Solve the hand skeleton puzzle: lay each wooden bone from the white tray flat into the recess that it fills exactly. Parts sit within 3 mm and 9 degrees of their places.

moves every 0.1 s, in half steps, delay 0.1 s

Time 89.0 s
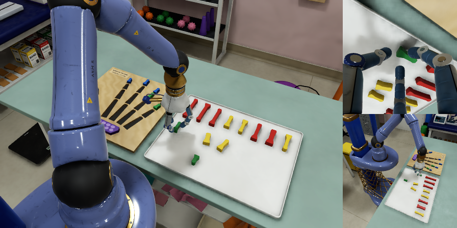C545 R502675416500600500547500588032t500476647i521512647m479512647e453555384

hold
R500508500
R500518500
R500522500
R500518500
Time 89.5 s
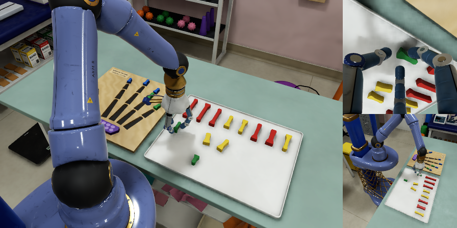C545 R502677416500600500547500588032t500476647i521512647m479512647e454556385

R500512500
R500508500
hold
hold
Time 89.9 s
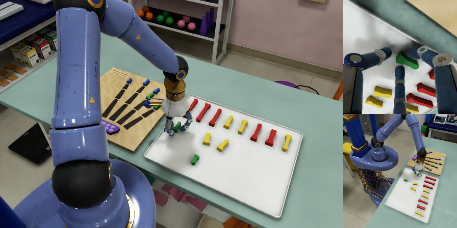C545 R502680416500600500547500588032t500476647i521512647m479512647e455558387

hold
Rt500506500i495497500m505497500
hold
Rt500506500i495497500m505497500
Rt500506500i494497500m505497500
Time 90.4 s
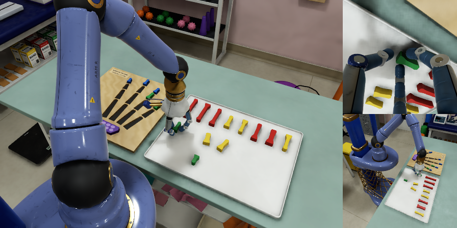C545 R502680416500600500547500588023t500481647i517510647m483510647e455558387

Rt500505500i494497500m505497500
Rt500506500i494497500m505497500
Rt500506499i494497499m506497499
Rt500502499i497498498m503498498
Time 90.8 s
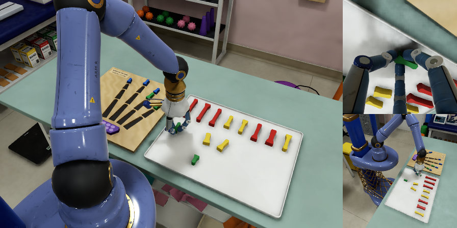C545 R502680416500600500547500588013t500486647i513507648m487508648e455558387

Rt500503498i495497497m505497497
hold
hold
hold
R500482500
